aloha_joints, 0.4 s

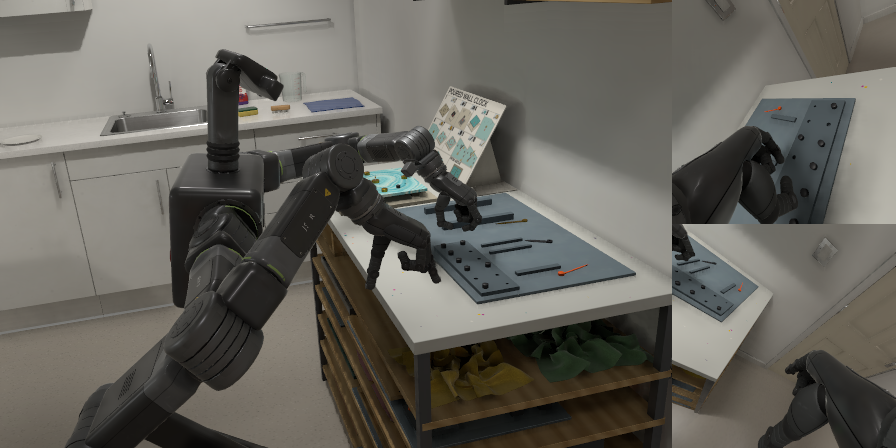R joints 129 91 -82 135 92 -92 44, 340 -339 185, 0 1 -100, 100 0 0, 65, tips 15 -9 124, 15 99 126, 7 44 74, -10 40 66, -21 39 60. L joints 94 38 -76 104 68 -73 37, 541 85 81, 0 0 -100, -87 49 0, 9, tips 17 -29 106, 18 -64 108, 7 -43 74, -10 -40 66, -21 -39 59. Torso joints 209. Base. Camera 181 -1267 645, 5 93 -36, 99 -9 -7
[1.637, 0.664, -1.319, 1.813, 1.195, -1.269, 0.647, 0.10, 0.017, -0.029, 0.106, 0.018, -0.064, 0.108, 0.007, -0.043, 0.074, -0.010, -0.040, 0.066, -0.021, -0.039, 0.059, 2.256, 1.583, -1.432, 2.356, 1.612, -1.605, 0.776, 0.68, 0.015, -0.009, 0.124, 0.015, 0.099, 0.126, 0.007, 0.044, 0.074, -0.010, 0.040, 0.066, -0.021, 0.039, 0.060, 0.209, 0.000, 0.000, 0.000]

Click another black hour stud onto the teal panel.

[1.652, 0.396, -1.344, 1.645, 1.148, -1.258, 0.669, 0.10, 0.017, -0.029, 0.106, 0.017, -0.064, 0.108, 0.007, -0.043, 0.074, -0.010, -0.040, 0.066, -0.021, -0.039, 0.059, 2.258, 1.582, -1.430, 2.354, 1.615, -1.608, 0.776, 0.67, 0.015, -0.009, 0.124, 0.015, 0.103, 0.125, 0.007, 0.044, 0.074, -0.010, 0.040, 0.065, -0.021, 0.039, 0.060, 0.208, 0.000, 0.000, 0.000]
